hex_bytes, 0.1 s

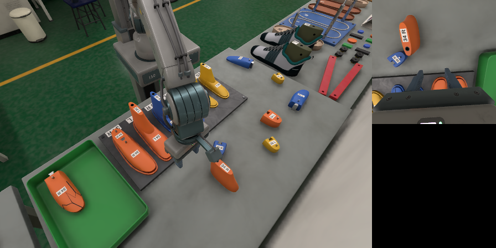R -3 485 237, -1 100 1, -71 0 -70, 55. Base. Camera 563, -1 81 59, 100 1 0

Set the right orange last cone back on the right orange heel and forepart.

8F476380680080080080E800800800
